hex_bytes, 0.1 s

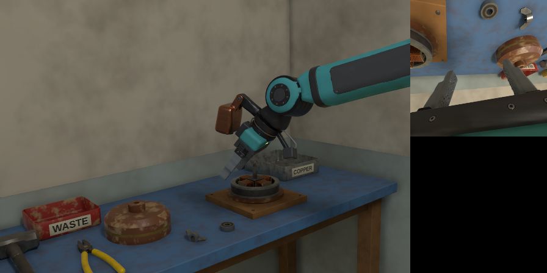R 54 268 985, -56 78 29, -46 0 -89, 76. Base. Camera 405, -1 19 98, 100 4 0

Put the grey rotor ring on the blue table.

7FC6D47F47C293D77A4F2800800800
